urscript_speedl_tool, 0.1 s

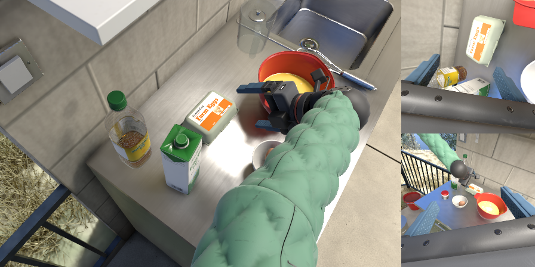R 602 318 299, -96 26 11, 1 -36 93, 110. L 142 564 389, -61 64 47, 51 77 -39, 95. Camera 1677, 3 87 49, 100 -4 0

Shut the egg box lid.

speedl(in_tool([0.001, 0.001, -0.005, 0.00, 0.00, 0.00]), a=5) # right
rq_move(0) # right
speedl(in_tool([-0.003, -0.003, -0.030, 0.05, 0.02, 0.02]), a=5) # left
rq_move(0) # left
